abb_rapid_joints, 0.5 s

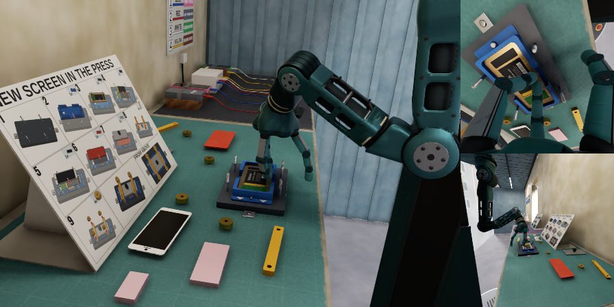R joints 42 -15 135 -28 -91 -141, 220 -198 49, 0 0 -100, -1 100 0, 52, tips 0 -10 153, 71 41 153, -10 6 153. Torso joints 733. Base. Camera 599 518 408, -34 -87 -37, -94 34 5
MoveAbsJ [42.4,-14.9,135.4,-28.2,-90.7,-140.8], vmax, fine, tool0;
g_MoveTo 52.3;
Set_thumb [0.0,-9.6,153.1];
Set_index [70.9,41.0,152.7];
Set_middle [-10.2,5.9,153.3];
Set_torso [733.2];
Set_base [0.0,0.0,0.0];

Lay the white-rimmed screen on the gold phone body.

MoveAbsJ [42.4,-12.9,139.1,-28.4,-95.8,-143.4], vmax, fine, tool0;
g_MoveTo 51.2;
Set_thumb [0.0,-10.3,152.7];
Set_index [71.2,40.8,152.6];
Set_middle [-9.6,5.6,153.2];
